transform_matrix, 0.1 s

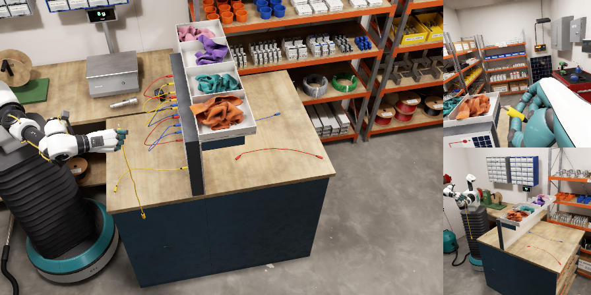R 266 -735 635, 74 32 -60, 59 -73 33, 1, tips 18 35 105, 19 57 108, 7 45 63, -10 43 56, -22 42 51. Base. Camera -93 -1794 1691, 41 54 -73, 78 -63 -3
matrix: 0.331 0.590 0.737 0.266 0.598 -0.735 0.319 -0.735 0.730 0.335 -0.596 0.635; gripper: 0.001; thumb: 0.018 0.035 0.105; index: 0.019 0.057 0.108; middle: 0.007 0.045 0.063; ring: -0.010 0.043 0.056; little: -0.022 0.042 0.051
base: 0.000 0.000 0.000

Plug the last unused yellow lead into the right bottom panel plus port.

matrix: 0.369 0.580 0.726 0.267 0.588 -0.751 0.302 -0.735 0.720 0.315 -0.618 0.635; gripper: 0.000; thumb: 0.019 0.048 0.099; index: 0.021 0.045 0.100; ring: -0.011 0.042 0.056; little: -0.021 0.041 0.051
